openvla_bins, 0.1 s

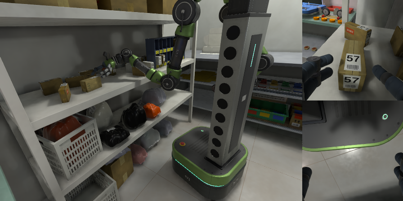R 597 119 1271, 6 91 41, -61 -30 73, 126, tips 0 -75 146, 12 74 147, -12 74 147. L -324 -161 921, -44 67 -59, -87 -16 47, 61, tips 0 40 145, 12 -38 147, -12 -39 147. Base. Camera 1114, -6 -91 -41

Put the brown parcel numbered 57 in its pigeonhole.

128 128 128 128 128 128 255 128 128 128 128 128 128 128 128 128 128 134 129 128 128 128 124 128 128 128 128 128 128 128 128 128 128 128 128
